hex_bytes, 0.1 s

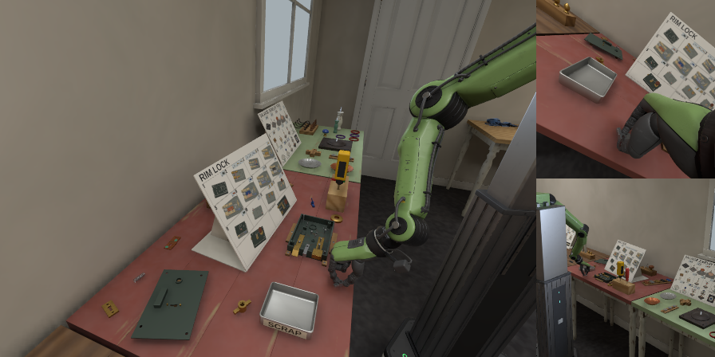R 209 528 464, -1 100 0, -91 -1 41, 2, tips 15 35 124, 16 59 125, 7 44 69, -10 40 60. Base. Camera 550, 2 45 89, 100 -3 0

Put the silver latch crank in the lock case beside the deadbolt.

7FE7F97BE800800800FFF8008008008008008008018027DE80080D7DC800800800
